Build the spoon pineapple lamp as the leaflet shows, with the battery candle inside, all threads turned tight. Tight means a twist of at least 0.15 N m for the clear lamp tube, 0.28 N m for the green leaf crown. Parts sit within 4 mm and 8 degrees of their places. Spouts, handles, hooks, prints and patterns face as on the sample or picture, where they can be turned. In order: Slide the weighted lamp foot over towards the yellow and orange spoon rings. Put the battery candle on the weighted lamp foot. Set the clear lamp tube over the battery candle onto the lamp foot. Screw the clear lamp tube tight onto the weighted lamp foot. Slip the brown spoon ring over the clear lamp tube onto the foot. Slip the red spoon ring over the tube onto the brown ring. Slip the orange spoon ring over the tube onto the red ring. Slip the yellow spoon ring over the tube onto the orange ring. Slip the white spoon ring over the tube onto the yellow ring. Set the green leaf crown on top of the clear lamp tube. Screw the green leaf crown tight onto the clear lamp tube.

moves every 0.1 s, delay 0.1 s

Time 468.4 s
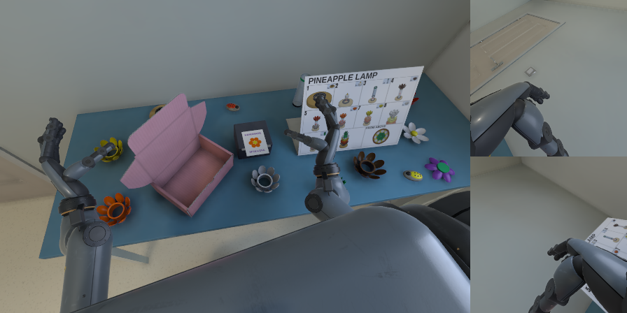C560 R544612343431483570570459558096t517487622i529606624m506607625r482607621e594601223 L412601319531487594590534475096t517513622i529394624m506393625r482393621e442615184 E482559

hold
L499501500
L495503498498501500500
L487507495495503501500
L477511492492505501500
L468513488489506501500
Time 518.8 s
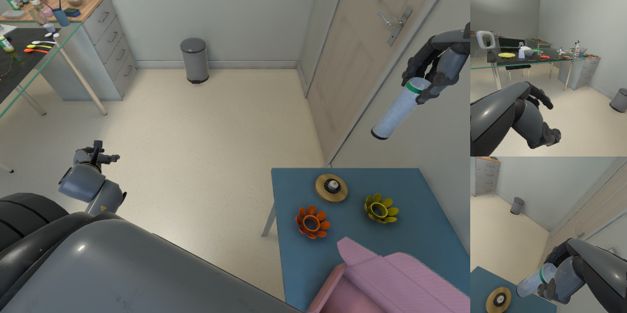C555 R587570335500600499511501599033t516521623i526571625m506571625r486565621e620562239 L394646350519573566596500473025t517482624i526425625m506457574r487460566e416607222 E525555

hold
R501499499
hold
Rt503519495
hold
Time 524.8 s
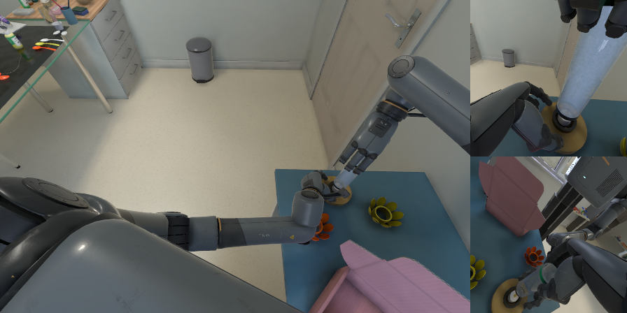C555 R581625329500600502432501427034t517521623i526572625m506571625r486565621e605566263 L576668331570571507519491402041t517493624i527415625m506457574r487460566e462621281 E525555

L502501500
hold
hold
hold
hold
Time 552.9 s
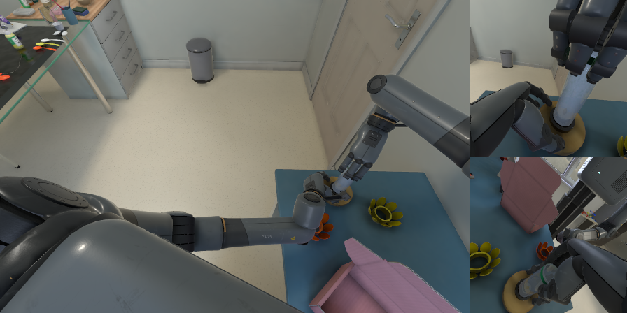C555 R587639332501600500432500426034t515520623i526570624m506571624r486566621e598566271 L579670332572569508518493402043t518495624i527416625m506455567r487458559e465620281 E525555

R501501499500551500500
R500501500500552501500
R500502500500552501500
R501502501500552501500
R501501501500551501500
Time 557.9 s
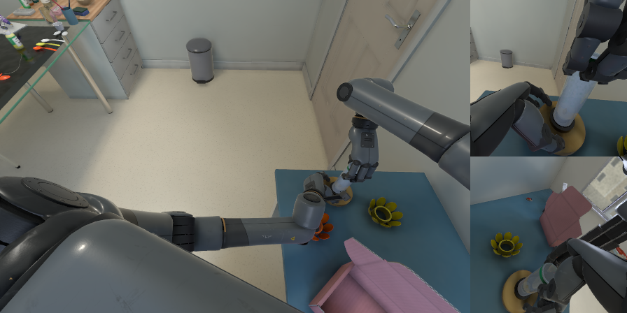C555 R586639332501600500492500400033t517521623i526572624m506571624r486568621e592565275 L579671332572569508518493402043t518495624i527416625m506455567r487458559e465620281 E525555

R500502501500520500500t502520496
R501502501499532500500
R501502501499541501500
R501502501500546501500
R502502501500549500500
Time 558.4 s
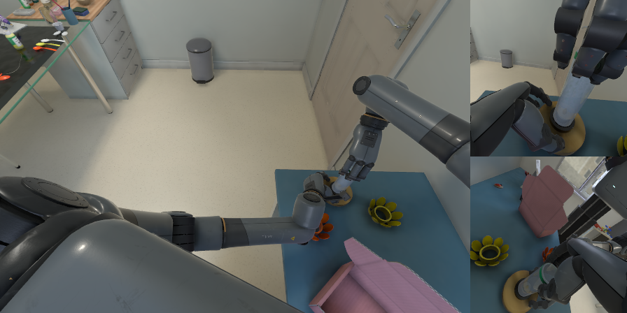C555 R586639332501600499452500413033t516521623i526571624m506570624r486566621e595567273 L579671332572569508518493402043t518495624i527416625m506455567r487458559e465620281 E525555

R502502501500550500500
R502502501500550501500
R502502501500550501500
R503502501500550501500
R503502501500550501500
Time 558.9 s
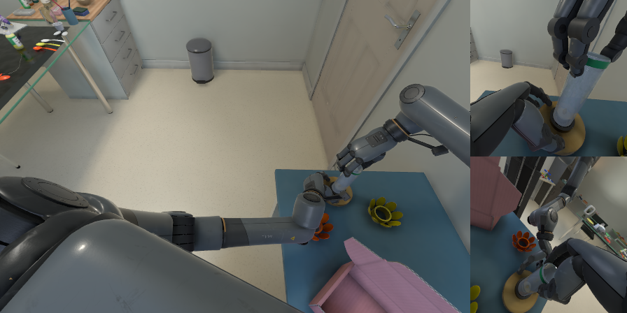C555 R586639332502600499401501484033t515521623i526571625m506571624r486566621e610570256 L579671332572569508518493402043t518495624i527416625m506455567r487458559e465620281 E525555

R503502500500550500500
R503502500500548500500
R503502500500544501500
R502502501501535501500
R502502501501525500500t504517496i499487497m500492498
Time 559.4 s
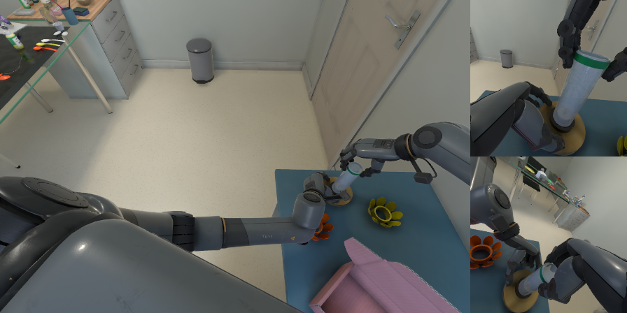C555 R586640332501600498424502565033t516523623i526573625m506572625r486566621e620568235 L579671332572569508518493402043t518495624i527416625m506455567r487458559e465620281 E525555

R502502501500514500500
hold
hold
hold
R502501501t501509498i499493499m500496499
R502500501500500501500t499500500i500499500m500499500
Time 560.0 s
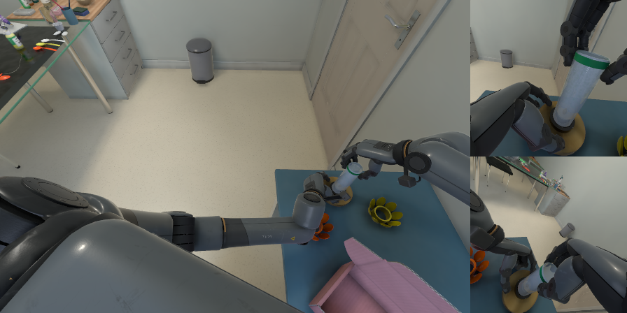C555 R586640332500600499442501581033t517522624i526573625m506572625r486566621e621566231 L579671332572569508518493402043t518495624i527416625m506455567r487458559e465620281 E525555

Rt500499500i500501500m500501500r500501500
R501500501500499500500t500499500i500501500m500502500r500502500
R500500502500491500500t500498500i500502500m500502500r500503500
R500501502500480500500t500497500i500502500m500502500r500504500
R500501502499469500500t500492500i501507500m500507500r499512500
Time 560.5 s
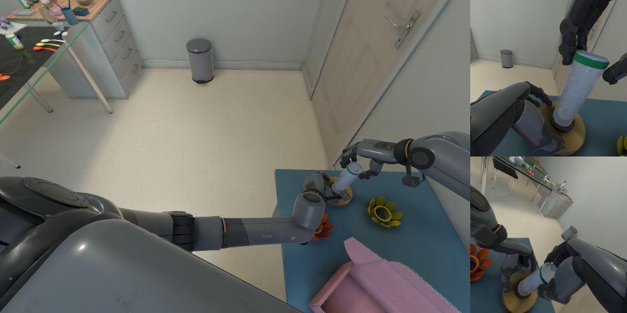C555 R586639332500600499435500576038t516520624i526576625m506575625r486568621e621566232 L579671332572569508518493402043t518495624i527416625m506455567r487458559e465620281 E525555

R500501502499460500500i500505500r499512500
R500501502500454500500
R501501502500451500500
R501501502500451500500
R501502501499451500500m500499500e473500546
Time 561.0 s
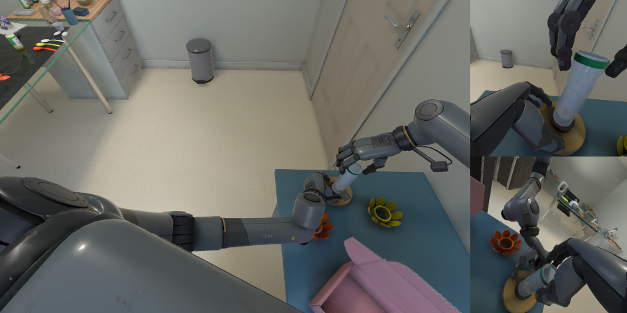C555 R586639332500600500400500507052t516513624i527581625m506581625r484581621e615571247 L579671332572569508518493402043t518495624i527416625m506455567r487458559e465620281 E525555

R501502501499450500500
R501501502500450499500
R502502502500451499500e470494534
R502502502499451499500
R502501502499453498500
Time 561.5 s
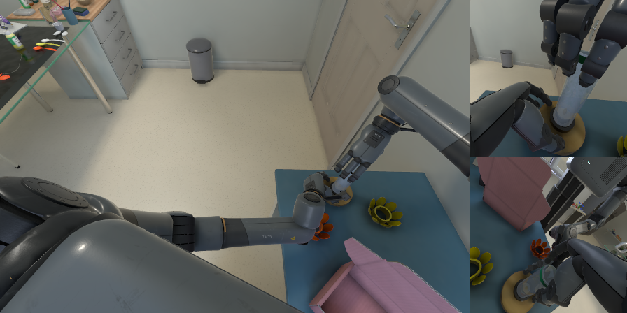C555 R586639332499600500433499425052t516512624i527581625m506580625r484581621e600569267 L579670332572569508518493402043t518495624i527416625m506455567r487458559e465620281 E525555

R502501502500456498500e485490516
R503502502500465499500
R503503502500475499500
R501504501500487500500e499497502
hold
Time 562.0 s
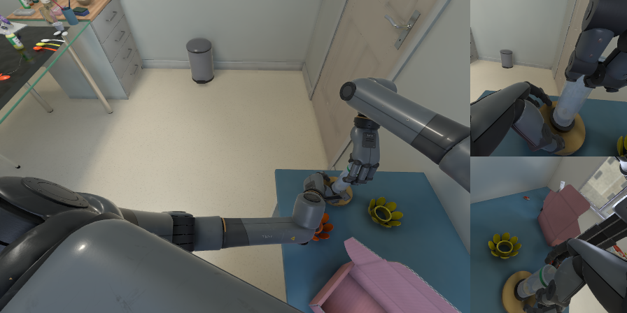C555 R587639332500600499491499400052t516512624i527581625m506580625r484581621e593566275 L579671332572569508518493402043t518495624i527416625m506455567r487458559e465620281 E525555

hold
hold
R501501503t500506500i499494500m500494500r501494500
R501501504500500499500t500512500i499489500m500488500r501489500
Rt500512500i499488500m500487500r501487499
R501502502t500511500i499491500r501489499
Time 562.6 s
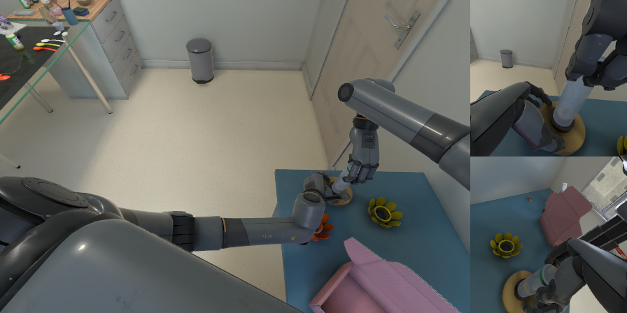C555 R587639332501600500492500400041t516517624i526575625m506575625r485575622e592566275 L579671332572569508518493402043t518495624i527416625m506455567r487458559e465620281 E525555

Rt501500499i500497499m500498499
Rt501508498i500494498m500497498
Rt502516496i499491497m500495497
Rt502521495i499489497m500494498
hold
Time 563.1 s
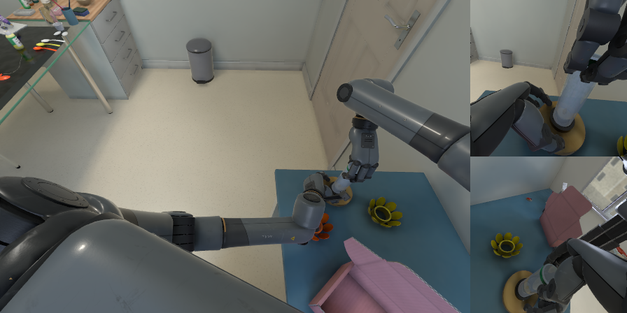C555 R587639332501600500492500400033t517520623i526570625m506571625r486565621e592566275 L579671332572569508518493402043t518495624i527416625m506455567r487458559e465620281 E525555

Ri499488497m500493498r500499500
R501501502500501501500
R501501502500509501500
R501502502500520500500
R501502502499531500500
R501502502500540500500
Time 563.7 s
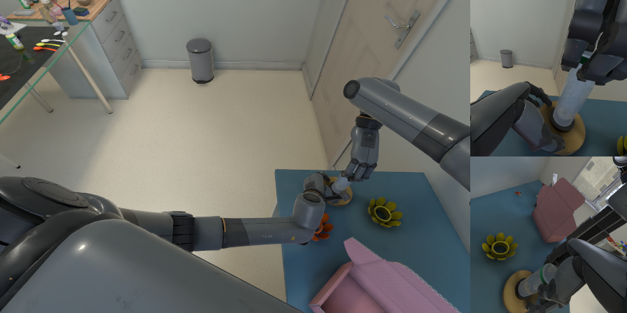C555 R587640332501600500472500404033t516521623i526570625m506571625r486564620e592566275 L579671332572569508518493402043t518495624i527416625m506455567r487458559e465620281 E525555

R501502502500546500500
R501502502500548501500
R501502502500549501500
R501501502500490500500
Rt511519497i499490498m500490498
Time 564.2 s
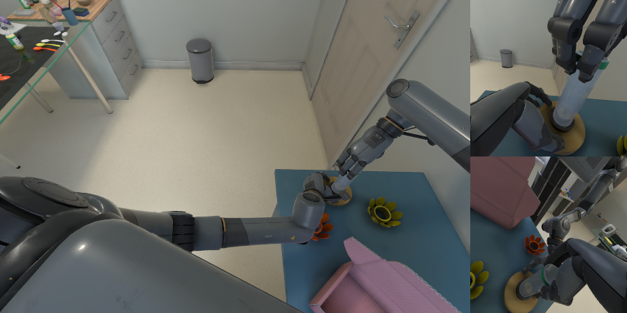C555 R587640332501600499414500449033t509522622i526569624m506573625r486564620e603569265 L579671332572569508518493402043t518495624i527416625m506455567r487458559e465621282 E525555

L497514502
hold
Rt502519496i499487497m500493498
Re500496502
R502502502499502500500
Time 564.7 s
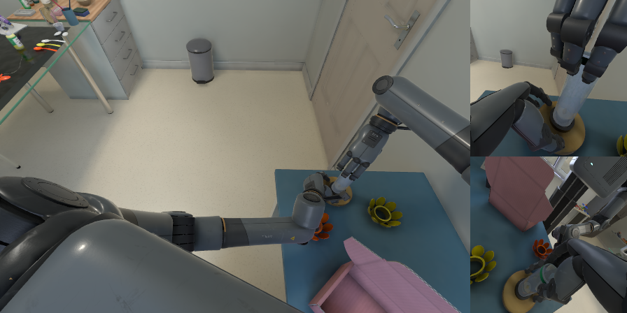C555 R586640332501600500430500429033t517521624i526570625m506571625r486564620e598569269 L579671332572569508518493402043t518495624i527416625m506455567r487458559e465621282 E525555

R502502502499504501500
R502502502500505501500
R502502502500504500500
R501502502500503500500
hold
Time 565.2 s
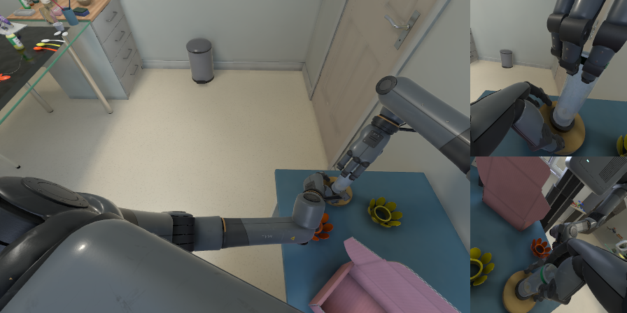C555 R587640332501600499426500433033t515521623i526570625m506571625r486564620e599569269 L579671332572569508518493402043t518495624i527416625m506455567r487458559e465620281 E525555

hold
Rt504514497i499491498m500494498 Lt499493500
Rt501504500i500498500m500498500 Lt499496500i500503500m500501502r500501502
Rt500499500i500501500m500501500r500501500 Lt499500500i500498500m500501505r500501505
Rt500499500i500501500m500501500r500502500 Lt499502500i501495500m500500506r500501506
Rt500499500i500502500m500502500r500503500 Lm500500506r500501505
Rt500498500i500502500m500502500r500503500 Lt499503500i501494501r500501503
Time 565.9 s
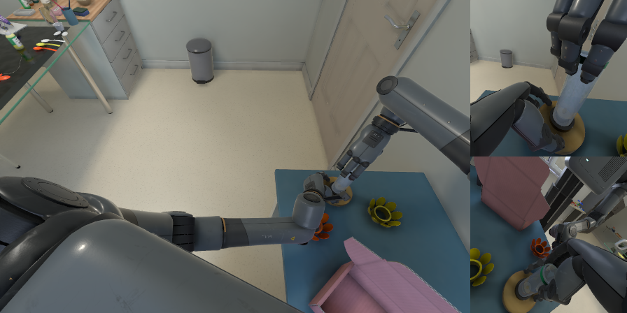C555 R587640332501600499425500434036t514519624i526572625m506573626r486564621e600569268 L579671332572569508518493402043t518495624i527415625m506456571r487459563e465620281 E525555

Rt501494500i501507500m500507500r499508500 Lt498503499i500493500
Rt502491500i501510499m500509499r499516500 Li501492500r500500501
Rt502494500r499513500 Li501492500
Ri500504500r499509500 Li501492500
Rm500501500 Li501491500
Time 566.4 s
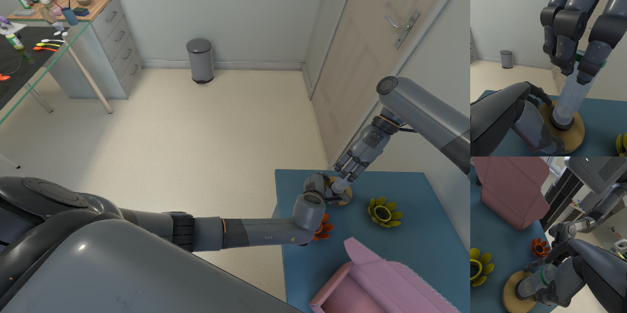C555 R587640332500600499425500434053t516512624i527581624m506582625r485579621e599569269 L579671332572569509518494402046t516498623i527414625m506456575r487460567e465621281 E525555

Lt501499501
R502499502 Li501491499
R502488502 Li501490499
R500479502499501500500 L497513505
R494479501499507500500 Li501490499
